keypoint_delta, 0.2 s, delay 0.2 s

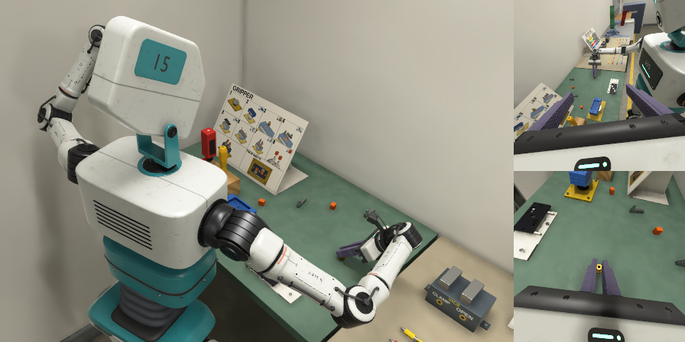R 315 1037 1013, -51 73 46, 67 0 74, 12. L -235 605 1210, 78 50 -38, -44 -1 -90, 128. Base. Camera 1068, 2 59 81, 100 -4 0

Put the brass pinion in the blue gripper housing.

R486474507509500510493500492 B500500500
